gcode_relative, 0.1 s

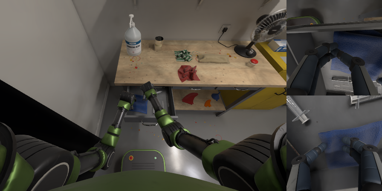R 614 -18 801, -3 9 -100, -99 13 4, 35, tips 0 -26 145, 12 26 146, -12 26 147. L 501 97 810, -13 3 -99, 98 -17 -14, 0, tips 0 0 142, 12 0 144, -12 2 144. Base. Head 0 58. Camera 103 0 1645, 53 0 -85, 0 -100 0

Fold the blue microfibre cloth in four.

T1 G91 G1 X0.0 Y0.0 Z0.0 A0.0 B0.0 C0.0 S34.8
T2 M100 (thumb) 0.0 5.4 3.3
T2 M100 (index) 0.0 -5.0 2.5
T2 M100 (middle) 0.0 -4.6 2.3
